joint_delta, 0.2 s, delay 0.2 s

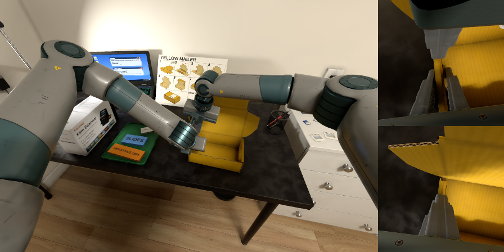R joints 95 6 -99 82 -87 72 -101, 647 97 79, 11 15 -98, -5 -99 -15, 0. L joints 104 25 -126 123 -135 66 -69, 618 103 26, 58 -3 -82, -6 -100 -1, 19. Torso joints 565. Base. Head 12 40. Camera 135 18 561, 75 16 -64, 21 -98 0

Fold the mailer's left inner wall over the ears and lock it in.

R486494488491488492500501 L505495500497509502495505 T498 B500500500 E500500
